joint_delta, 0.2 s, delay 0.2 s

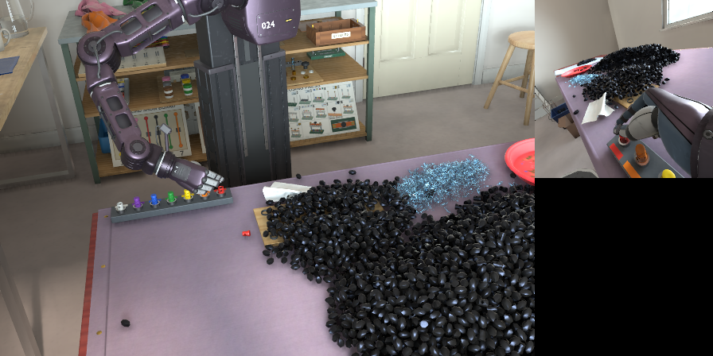R joints -28 72 -15 89 161 -44 -58, 298 -301 67, -14 79 -59, 98 18 1, 0, tips 12 32 105, 14 45 106, 5 37 60, -8 34 54, -18 33 48. Torso joints 663. Base. Camera 1402 -781 733, -76 42 -49, 52 85 -7

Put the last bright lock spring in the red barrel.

R502495502496490496510500t501505498i500495498m500500500r500500500l500500500 B500500500
